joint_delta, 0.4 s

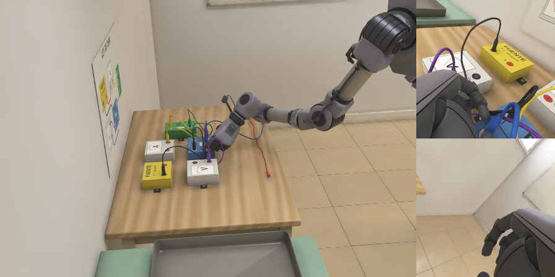R joints 0 14 131 0 -83 14, 468 -341 209, 21 -9 -97, 96 -15 22, 10, tips 16 28 109, 22 64 110, 5 43 74, -11 40 66, -27 37 60. L joints 27 0 56 -47 -70 148, 622 407 56, 67 20 -71, 46 -87 18, 6, tips 15 -31 108, 22 -60 110, 5 -43 69, -11 -40 62, -27 -39 55. Torso joints 599. Base. Camera -706 1596 918, 67 -61 -42, -69 -72 -6

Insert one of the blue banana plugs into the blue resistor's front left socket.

R500500500500500500499t500499500i500500500m500500500r500500500l500500500 L504500493500502502500t500499500i499500500m500500505r500500504l500501504 B500500500
